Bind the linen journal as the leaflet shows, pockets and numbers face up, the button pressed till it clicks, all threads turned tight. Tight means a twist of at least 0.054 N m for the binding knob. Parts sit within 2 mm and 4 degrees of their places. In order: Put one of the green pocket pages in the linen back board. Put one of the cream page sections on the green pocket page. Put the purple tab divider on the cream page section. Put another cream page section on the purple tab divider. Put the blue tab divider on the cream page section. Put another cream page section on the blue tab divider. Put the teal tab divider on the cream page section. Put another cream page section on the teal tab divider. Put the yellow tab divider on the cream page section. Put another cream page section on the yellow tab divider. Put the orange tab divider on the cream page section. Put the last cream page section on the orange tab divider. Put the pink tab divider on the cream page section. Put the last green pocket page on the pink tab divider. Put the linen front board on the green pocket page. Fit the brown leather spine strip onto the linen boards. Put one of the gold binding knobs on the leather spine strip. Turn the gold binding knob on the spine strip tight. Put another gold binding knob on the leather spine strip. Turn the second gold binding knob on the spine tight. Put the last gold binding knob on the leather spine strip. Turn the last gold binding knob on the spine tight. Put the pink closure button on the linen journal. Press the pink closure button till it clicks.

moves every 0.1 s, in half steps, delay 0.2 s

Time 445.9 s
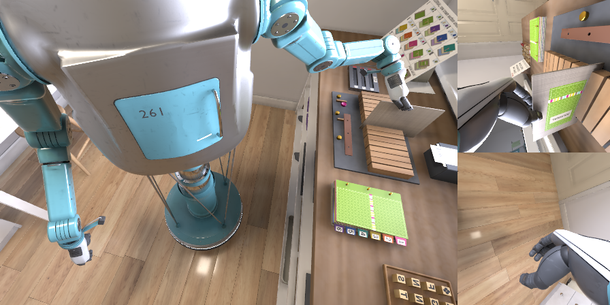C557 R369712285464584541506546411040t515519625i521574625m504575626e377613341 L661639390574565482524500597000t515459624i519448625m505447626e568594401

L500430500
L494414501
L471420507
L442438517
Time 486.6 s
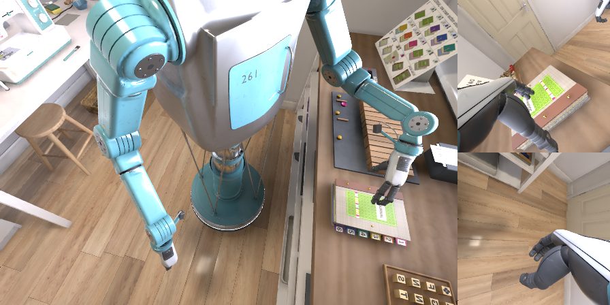C557 R440712279451584524540546421040t515519625i521574625m504575626e426613335 L619660321496600501525500597096t515512623i524395625m506394625e592609403

L496484546500484500500t500486502i500511501m500512500
L496486571501478498500t500486501i500510500m500512500
L496492587501474498500m500512500e468516593
L494498596500472497500i500507499m500512500e459512598
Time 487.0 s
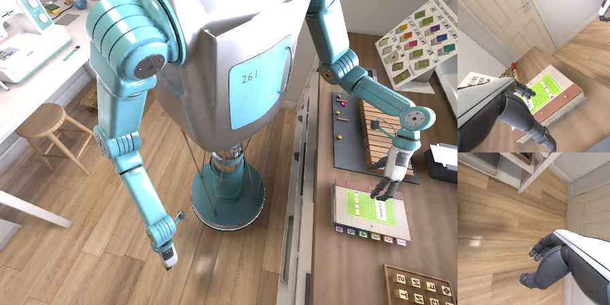C557 R440712279451584524540546421040t515519625i521574625m504575626e426613335 L619658326496600501519500598090t515506624i524402627m507400625e591610409

L493502597500472497500t500497498i500510499m500512500e454504597
L493504597500472500500t500492500i500511500m500512500
L494508596500472500500t500488500i500512500m500512500
L494512596501472498500t500488500i500512500m500512500
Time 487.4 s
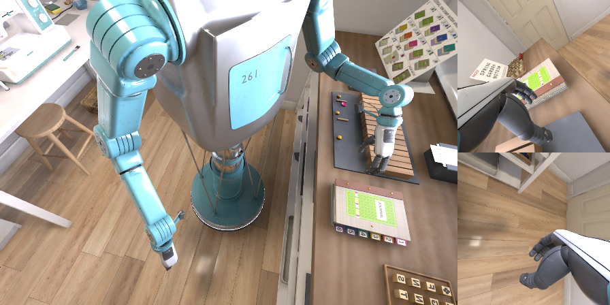C557 R440712279451584524540546421040t515519625i521574625m504575626e426613335 L618657346498600500499500600067t515496624i524413625m507415625e583612430

L494512596501470498500t500490500i500511500m500505500
L495516594501470498500t500490500i500505500m500505500e433486564
L495520589501474498500t500501500i500501500m500501500e430486551
L494524570501478498500t500497499i500503499m500505499e444488537
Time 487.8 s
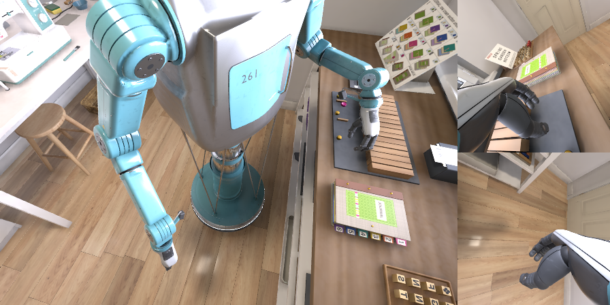C557 R440712279451584524540546421040t515519625i521574625m504575626e426613334 L616659370499600500474500597038t515481624i524429625m507428625e567609451

L495524547501484498500t500499500i500502500m500502500e459492521
L499516523501492498500t500495500
Lt500499500i500499500
Lt500495499i500502499m500502499
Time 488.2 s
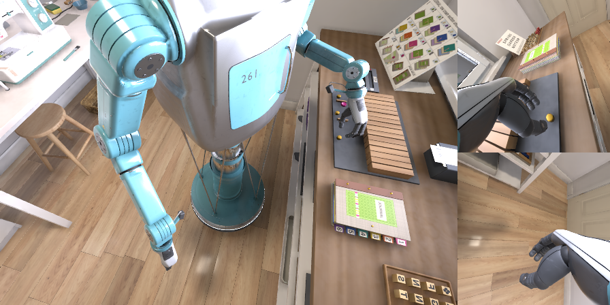C557 R440712279451584524540546421040t515519625i521574625m504575626e426613334 L615664383500600500460500592031t515478624i524432625m506432625e558607457

L500500500t500498500i500501500m500499500
L499502502t500497500m500501500
L494514498t500495499i500502500m500502500
L491526492t500501500i500499500m500499500
L492528494
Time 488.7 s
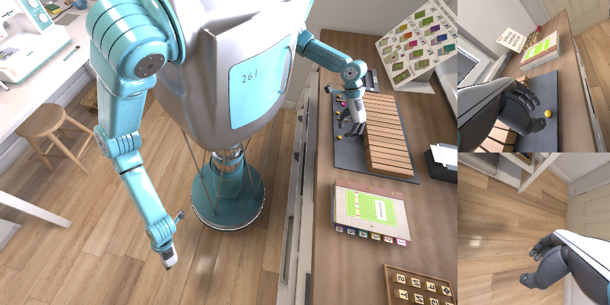C557 R440712279451584524540546421040t515519625i521574625m504575626e426613334 L615665384500600500460500592027t515474624i524432625m507432625e558607457

L495528496
L497524497
L498518499
hold
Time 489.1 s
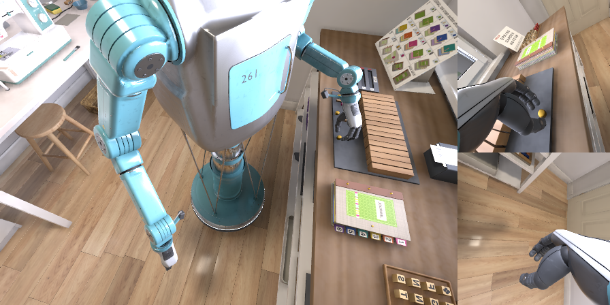C557 R440712279451584524540546421040t515519625i521574625m504575626e426613334 L614671382500600500460500592028t515475624i524432625m507431625e556609454

hold
L500500500
Lt500496500i500504500m500504500
hold
Li500504500m500504500
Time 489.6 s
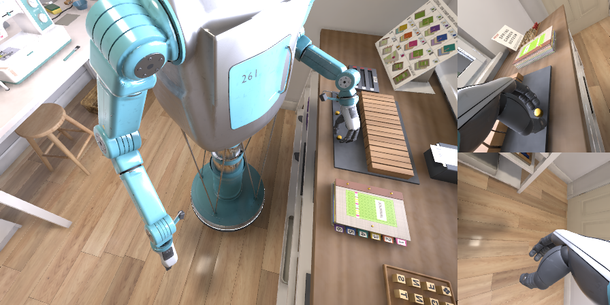C557 R440712279451584524540546421040t515519625i521574625m504575626e426613334 L613673382500600500460500592029t515475624i524432625m507431625e556609454

Lt500497500i500504500m500504500
Lt500497500i500504500m500504500
Lt500497500i500504500m500504500
Lt500497500i500504500m500505500
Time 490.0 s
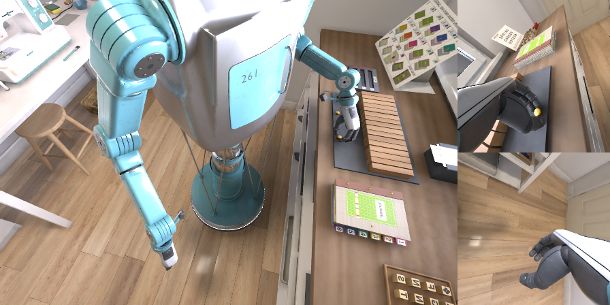C557 R440712279451584524540546421040t515519625i521574625m504575626e426613334 L613673382500600500460500592019t516470624i524437625m507437625e556609454

Lt499497500i500504500m500505500
Lt499501500i500505500m500499500
Lt500499500i500501500m500501500
Lt501495499i499501499m500503499
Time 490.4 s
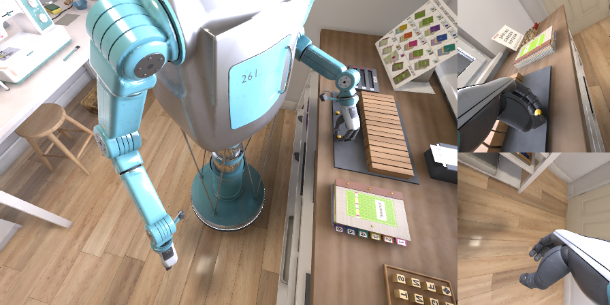C557 R440712279451584524540546421040t515519625i521574625m504575626e426613334 L613673382500600500460500592013t515469624i524442626m507441626e556609454

Lt501491498i499502499m500505499
Lt501493498i499502499m500503498
Lt500493498
Lm499503498
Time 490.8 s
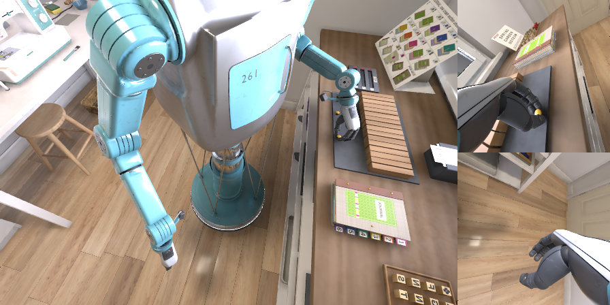C557 R440712279451584524540546421040t515519625i521574625m504575626e426613334 L613673382500600500460500592012t516468624i524442625m507441626e556609454

Li500503499
hold
L500492500
L500478500
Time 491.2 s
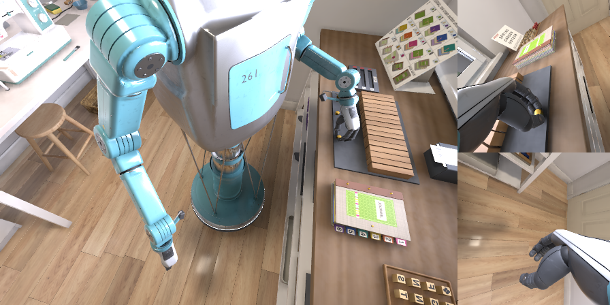C557 R440712279451584524540546421040t515519625i521574625m504575626e426613334 L613673382500600500460500592011t515467624i524441625m506441625e556609454

L499466486500498500500
L493462458500494500500
L487468430500490500500
L486476413500490500500
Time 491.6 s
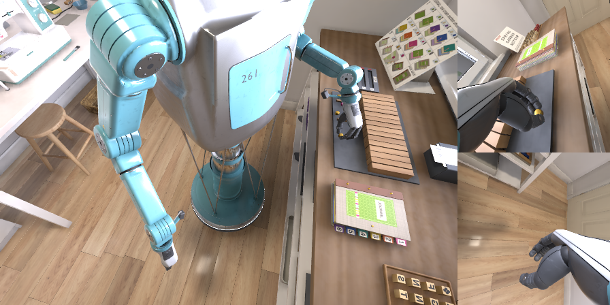C557 R440712280451584524540546421040t515519625i521574625m504575626e426613334 L613668380500600500459500591011t515467624i524442625m506441625e556609454

L483482406500490500500
L483486404500488500500
L483486404500488500500e502526422
L483486404500488500500e520518434
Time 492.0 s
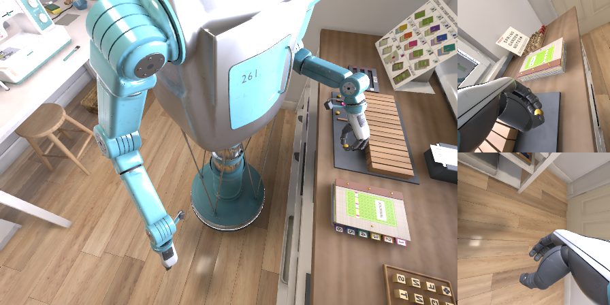C557 R440712279451584524540546421040t515519625i521574625m504575626e426613334 L609662359500600500451500587011t515467624i524442625m506441625e554618436

L483488404500488500500e537510442
L483490406500488500500t501493498i499504499m500504499e546504444
L486492419498490499500t501491498e543500450
L489498437498492499500i499505498m500505498e533498460
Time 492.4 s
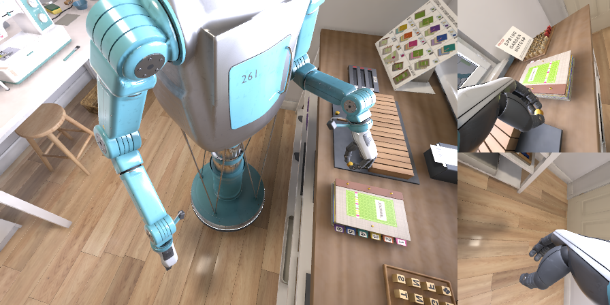C557 R440712279451584524540546421040t515519625i521574625m504575626e426613335 L606660340500600501444499583011t515467624i524442625m506441625e559620425

L493500461t500491497e522498474
L495500483t500491497m500506498
L498500496499500502500t500492498i499504499m500504499
Lt500494498
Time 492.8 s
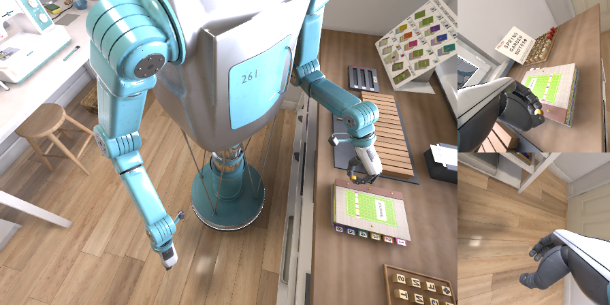C557 R440712279451584524540546421040t515519625i521574625m504575626e426613335 L604660328500600501440500580010t516467624i524442625m506441625e566620416

hold
L497504497
L488510490i499503499e500500497
L485514487e504500495
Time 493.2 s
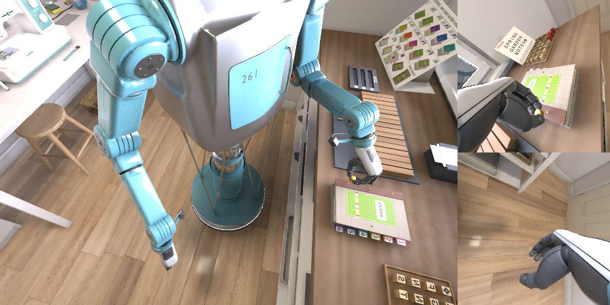C557 R440712279451584524540546421040t515519625i521574625m504575626e426613335 L604660328500600500440500580011t515467624i524442625m506441626e566620416

L491514492
L497514497
L498510499
L500508500500524500500
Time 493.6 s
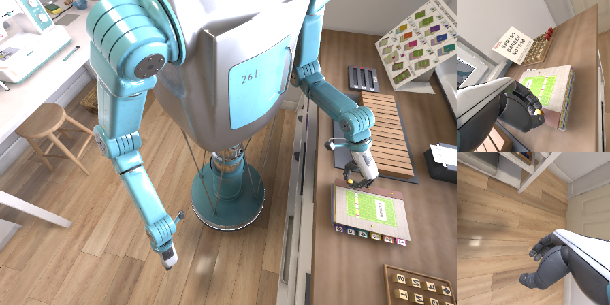C557 R440712279451584524540546421040t515519625i521574625m504575626e426613335 L602663326500600500440500580011t515467624i524442625m506441626e567620415

L500504500500568500500
L500502500500598500500
L500502500500606500500t500491498i499504499
L500502500502608501500t501490498e601444484
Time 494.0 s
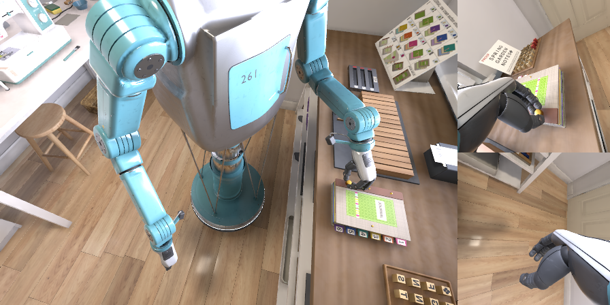C557 R440712280451584524540546421040t515519625i521574625m504575626e426613335 L602664326501600500478500598011t515468624i524442625m506442625e581615420

L502502501500608503500t501489497m500504498
L502502501500608503500
L502502501500608503500t500489497
L500502500500610500500t499490497i499505498
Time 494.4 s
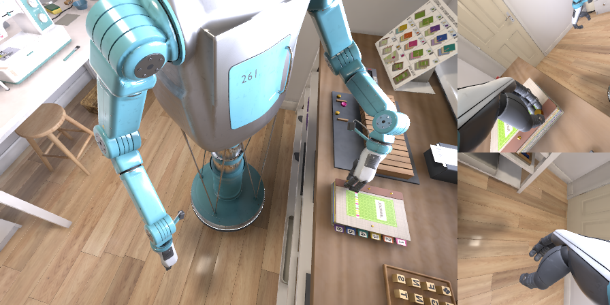C557 R439712279451584524540546421040t515519625i521574625m504575626e426613335 L602664326501600500546499589010t516467624i523442625m506442625e596607416

L498502499500610500500
L497502500502610501500
L497502500502608501500
L500502500500608500500
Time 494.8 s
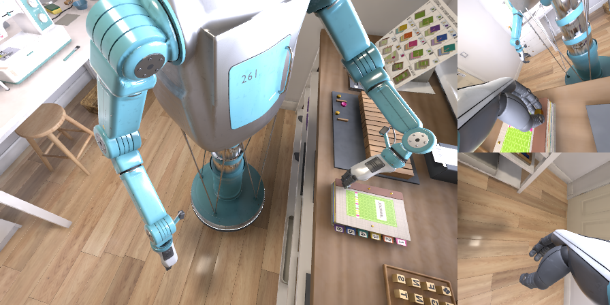C557 R440712280451584524540546421040t515519625i521574625m504575626e426613335 L602664326501600499596500528010t516467624i523442625m506442625e602599396

L499502502501610498500
L499500502503586500500
L500500500503542500500
hold
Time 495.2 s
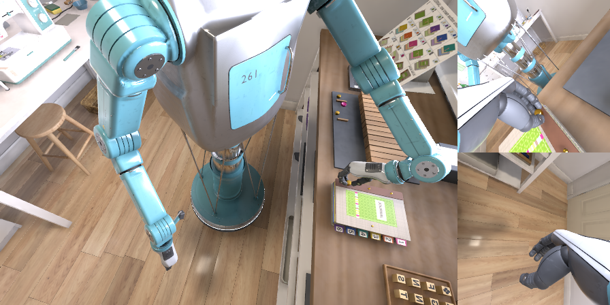C557 R440712279451584524540546421040t515519625i521574625m504575626e426613335 L602664326500600499588500452010t516467624i523442625m506442625e598590373

Lt499491498i499504499m500503499
Lt499493498i500503499m500502499
L498502499500502500500t500496499i500502500m500501500
L500502497500506500500t501500500i500501500m500501500
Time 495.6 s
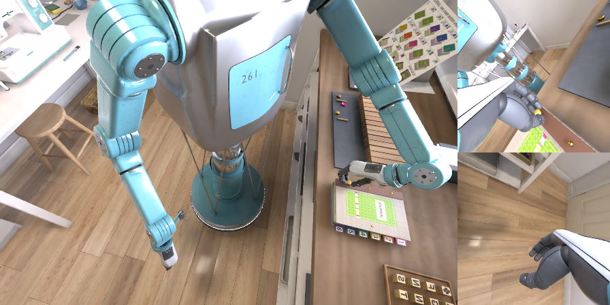C557 R440712279451584524540546421040t515519625i521574625m504575626e426613335 L602664326500600500582500443011t515467624i523442625m506442625e595588367

L500502497500484500500t500501500i499499500m500499500
L500502500500436500500t500502500i499499500m500499500
L500502500500402500500i500498500m500498500e545536596
L503500503500392500500
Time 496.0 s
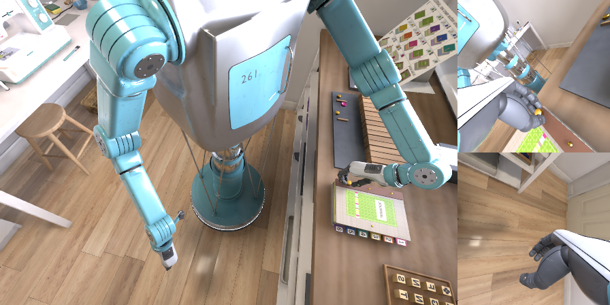C557 R439712279451584524540546421040t515519625i521574625m504575626e426613335 L601664326500600500587500451013t516469624i524440626m506441625e595588367

L502498501500390500500i500499499
L499498502499390502500t500499500m500499500
L499498502497390500500
L500498503497390500500i500499500m500498500
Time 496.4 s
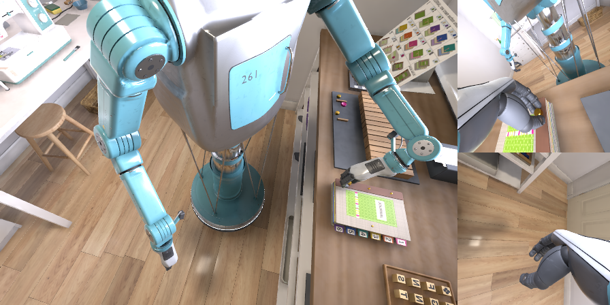C557 R440712279451584524540546421040t515519625i521574625m504575626e425613335 L602664326501600501592499538016t516470624i523439625m506439625e602599396

L500498500497390500500
L500500500499390502500
L498500499497392500500
L497498497498392499500t499501500i500499500e423548538
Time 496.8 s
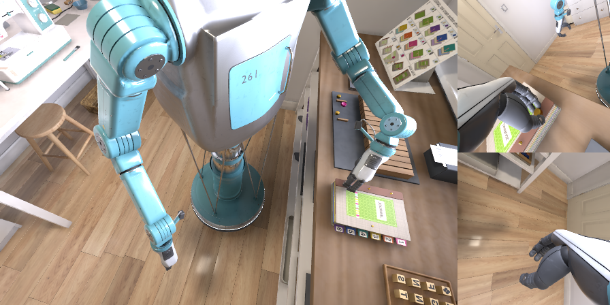C557 R440712279451584524540546421040t515519625i521574625m504575626e425613335 L602664327500600501535499594016t516469624i523438625m506437625e598605416

L497498497498390499500
L500498500498390499500
L500500500500390497500
L500500500501388498500e406532444
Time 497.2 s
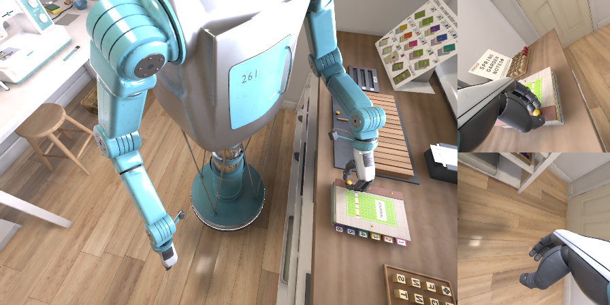C557 R439712279451584524540546421040t515519625i521574625m504575626e426613335 L601664326499600500466499594017t515469624i523438625m506437625e585613421

L500498500501410498500t500495500i500503501m500505500e460512451
L501498498501452496500m500501499e494500472
L500500500500482497500i500504500m500500499
L500500500501496498500t500499500i500502499m500502499
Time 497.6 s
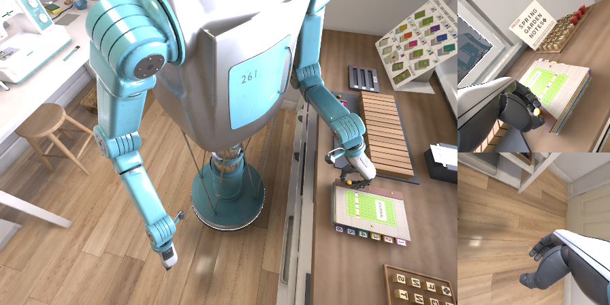C557 R440712279451584524540546421040t515519625i521574625m504575626e426613335 L601663326499600500413499550015t515468624i524438626m506438626e567620412

L500502500501526498500t501496499i500503499m500504500
L500502500500568500500t501493498i499504499m500506499e569480548
L500500503500596500500m500504499
L500500503502606501500t500492497i499503499m500504498
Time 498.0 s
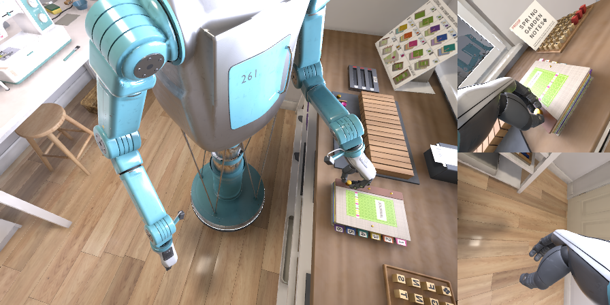C557 R439712279451584524540546421040t515519625i521574625m504575626e426613334 L601664326500600500419500559012t515466624i524441625m506439626e568620412

L500500500500608503500i499504498m500505498
L500500500500608503500t499491497i499505498
L502500501499604502500i500504499
L502500501499600502500
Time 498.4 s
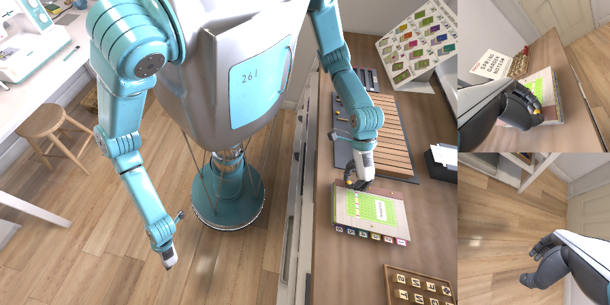C557 R440712279451584524540546421040t515519625i521574625m504575626e426613334 L601664326501600501495499600010t515466624i523442625m506439625e597606421

L503500500500598503500e555448442
L503500500500600503500
L503498497500602503500
L500498497500606500500
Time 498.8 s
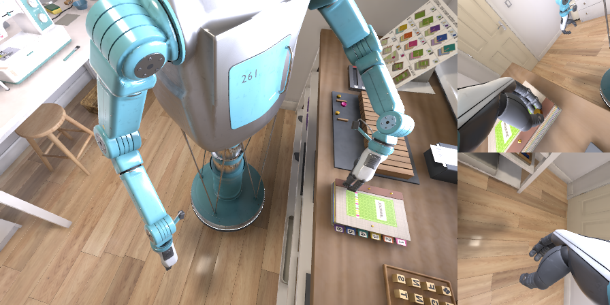C557 R440712279451584524540546421040t515519625i521574625m504575626e426613334 L602664327501600501556499583010t515465624i524442625m506439625e607596414

L500500497500606500500
L500500497502606501500
L498498496502608501500
L498498496501608498500
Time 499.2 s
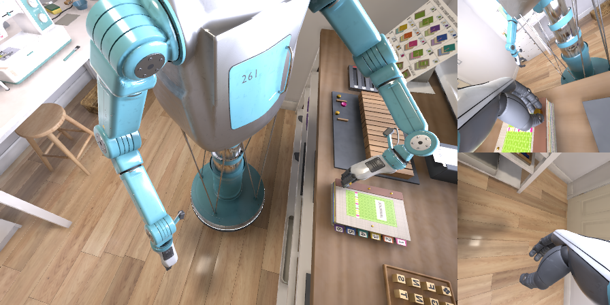C557 R440712279451584524540546421040t515519625i521574625m504575626e426613335 L602664327500600499600500510010t516465624i524442625m506439625e606591387

L497498497501596498500t500494498i499502499m500503498
L497498497501560498500t500499500i500501500m500501500
L497500497501512498500t500501500i500499500m500499500
L498500499501454498500i500499500m500498500
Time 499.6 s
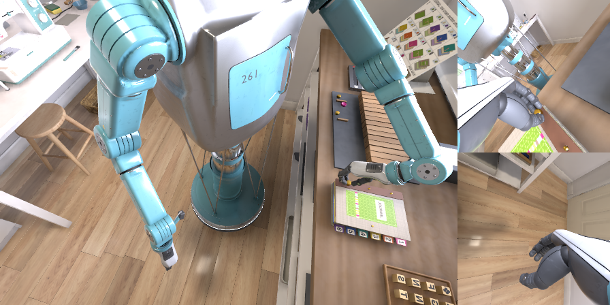C557 R440712279451584524540546421040t515519625i521574625m504575626e426613335 L602664326499600499585500447011t516466624i524441625m506439625e597586368

L499500502501412498500t499502500i500498500m500498500e550520585
L500500503500396500500m500498500
L499500502500392500500i500499500
L499500502499392502500i500498500
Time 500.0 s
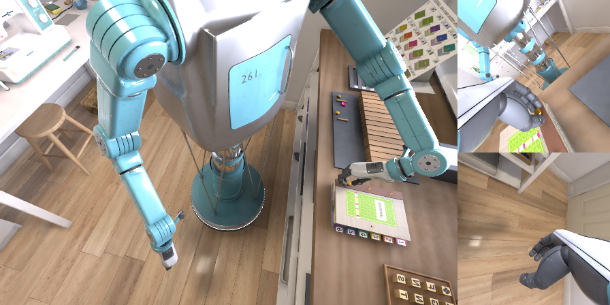C557 R440712279451584524540546421040t515519625i521574625m504575626e426613335 L602664326501600500600499497015t516468624i524439626m506437625e605590383

L500500503499392502500
L500502503499392502500
L497502500498394499500t500501500e493518595
L497500500498400499500e475528578
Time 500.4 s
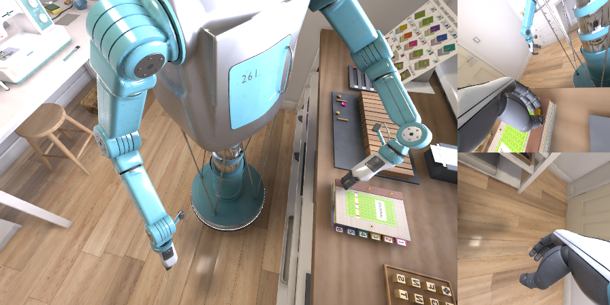C557 R440712279451584524540546421040t515519625i521574625m504575626e426613334 L602664327501600501578499563017t515469624i524437625m506437625e608594402

L498500499497404500500
L498500499497406500500
L497500497498404499500e433556528
L497500497498400499500
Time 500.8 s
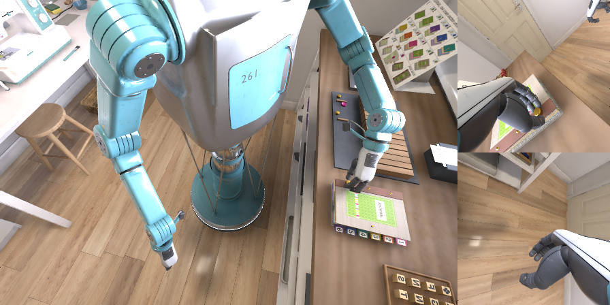C557 R439712279451584524540546421040t515519625i521574625m504575626e426613334 L602664327500600501515499599018t515469624i524437626m506436625e604599418

L501500498498394499500
L501500498500392497500
L500500500501392496500
L500500500503422497500
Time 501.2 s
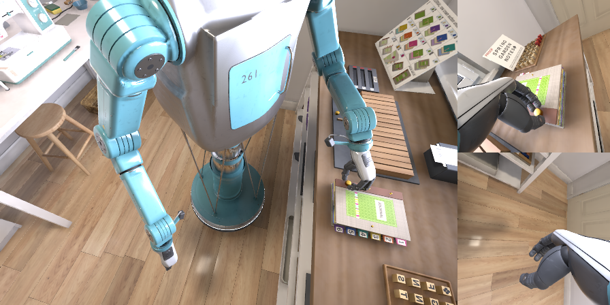C557 R440712279451584524540546421040t515519625i521574625m504575626e426613335 L601664326499600500443499582018t515470624i524437626m506436625e587612421

L499500502501466498500
hold
hold
L498502499501496498500t500499500i500502500m500501500
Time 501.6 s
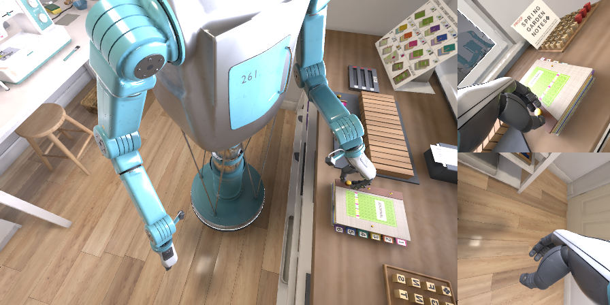C557 R440712279451584524540546421040t515519625i521574625m504575626e426613335 L601664326499600500413500550018t515470624i524437626m506436625e571619412

L498502499501492498500t500495500i500506500m500505500
L500500500500496500500
L502500501500508500500t500496500i499502500m500505500
L500500500500546500500t500499499i499503499m500501499
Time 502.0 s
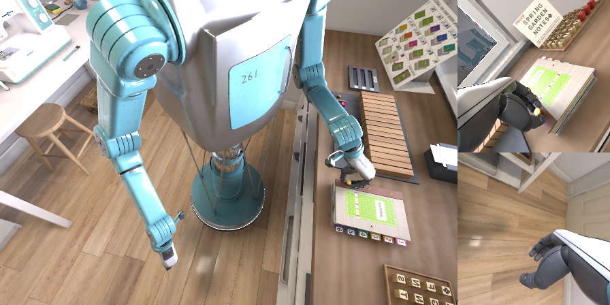C557 R440712279451584524540546421040t515519625i521574625m504575626e426613335 L601664326500600500412500547013t515467624i525440626m506438626e570619411

L500500500500584500500t500495498i499505498m500503498e582468554
L502500501500604500500t500491497i499506498m500504498
L500500503500608503500t500489497i499506498m500505498
L499500502500606503500
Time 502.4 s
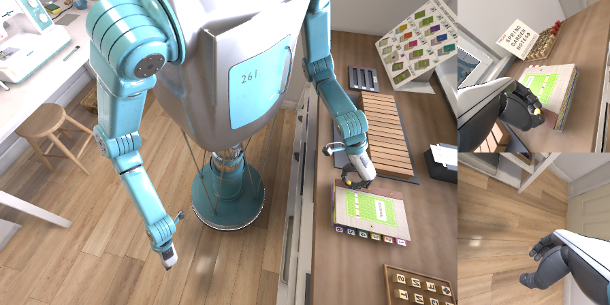C557 R440712279451584524540546421040t515519625i521574625m504575626e426613335 L601664326501600501439500579011t516467624i524441626m506440625e579616417

L500500503499602502500t501491497
L502500501499598502500
L502500501500594503500
L502500501502596501500
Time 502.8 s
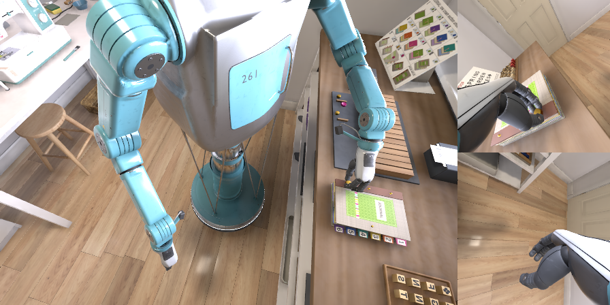C557 R440712279451584524540546421040t515519625i521574625m504575626e426613334 L601664326501600500512499599010t515466624i524442625m507440625e600602421

L503500500502600501500
L503500500500602503500
L500498500499606502500
L500500500500608500500
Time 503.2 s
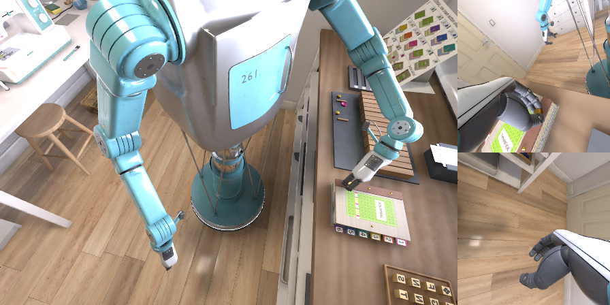C557 R440712279451584524540546421040t515519625i521574625m504575626e426613335 L602664326500600500581500559010t516465624i524441626m507440625e608595403

L501500498501606498500
L498498499501606498500
L498498499501606498500e456464386
L501498498503586500500t500495499i499502499m500502499
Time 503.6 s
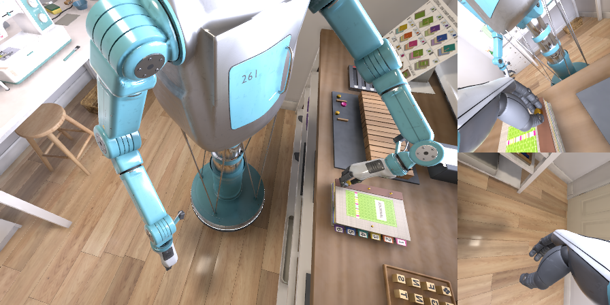C557 R440712279451584524540546421040t515519625i521574625m504575626e426613335 L602664326500600499600500493010t516466624i524441625m507440625e605591385

L501498498501546498500t500499500i500499500m500499500
L500498500500492500500t500501500i500499500m500499500
L502500501500438500500i500499500m500498500
L499502502500406500500t500501500i500498500m500498500
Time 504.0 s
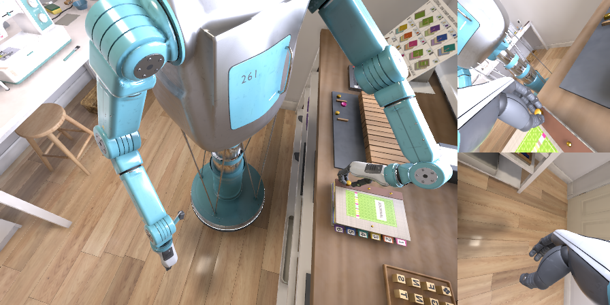C557 R439712279451584524540546421040t515519625i521574625m504575626e426613334 L602664326500600500585500447013t516467624i524440626m507439625e597586367

L499502502500394500500e552526617
L500500500500392500500t500501500
L499498502500392500500i500498500
L499498502497392500500
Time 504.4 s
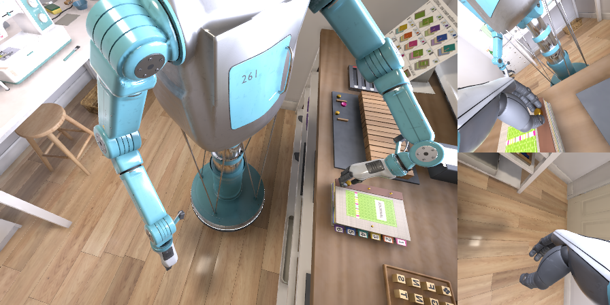C557 R440712279451584524540546421040t515519625i521574625m504575626e426613335 L602664326501600501597499523016t515468624i524438626m507437625e607591391

L499500502497394500500
L499500502497396500500e495514589
L496500499497400500500e466536576
L496498499497402500500e437562562
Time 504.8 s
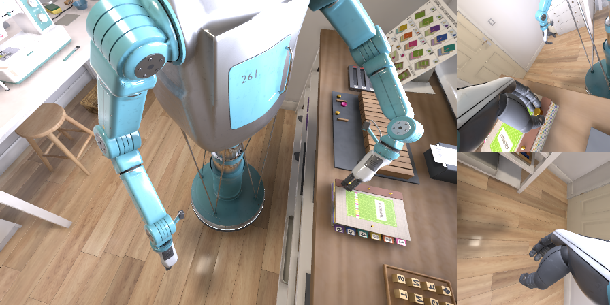C557 R440712280451584524540546421040t515519625i521574625m504575626e426613335 L602664327501600502561498579017t515469624i524437626m507437626e609594408

L498498499497400500500
L498500499497396500500e411566523
L500498497497394497500
L501498498500392497500
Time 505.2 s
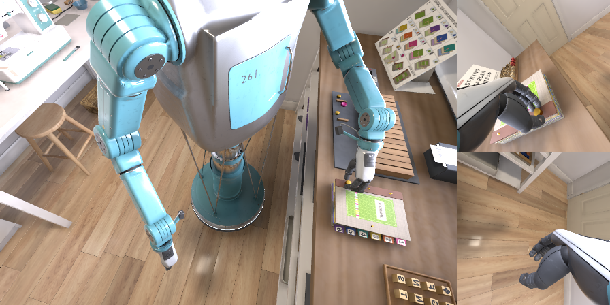C557 R440712279451584524540546421040t515519625i521574625m504575626e426613335 L601664327499600501492499600017t515469624i524437626m507437626e599604421

L501498498500390497500
L498500499500400497500t500498500i500504500m500504500e407538443
L497500500500436497500t500496500i500506500m500505500
L500498500500472497500m500506500
